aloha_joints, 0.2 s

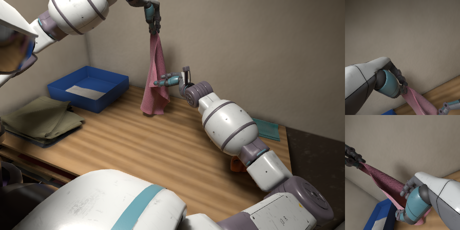R joints 76 37 -61 101 52 -30 97, 804 69 259, 7 95 -30, 99 -9 -6, 45, tips 21 25 153, 30 91 154, 6 91 154. L joints 102 35 -54 91 50 -83 46, 872 143 457, 26 -11 -96, -97 0 -26, 0, tips 23 -50 154, 32 -67 156, 5 -59 154. Torso joints 516. Base. Camera 16 -247 683, 77 24 -58, 35 -93 9
[1.777, 0.618, -0.943, 1.594, 0.864, -1.444, 0.802, 0.00, 0.023, -0.050, 0.154, 0.032, -0.067, 0.156, 0.005, -0.059, 0.154, 1.331, 0.642, -1.060, 1.758, 0.902, -0.521, 1.699, 0.38, 0.021, 0.025, 0.153, 0.030, 0.091, 0.154, 0.006, 0.091, 0.154, 0.516, 0.000, 0.000, 0.000]

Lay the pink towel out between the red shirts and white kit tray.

[1.777, 0.617, -0.943, 1.594, 0.864, -1.444, 0.803, 0.00, 0.026, -0.088, 0.136, 0.028, -0.041, 0.144, 0.007, -0.049, 0.148, 1.321, 0.622, -1.057, 1.745, 0.879, -0.521, 1.704, 0.38, 0.021, 0.025, 0.153, 0.030, 0.092, 0.155, 0.006, 0.091, 0.154, 0.516, 0.000, 0.000, 0.000]
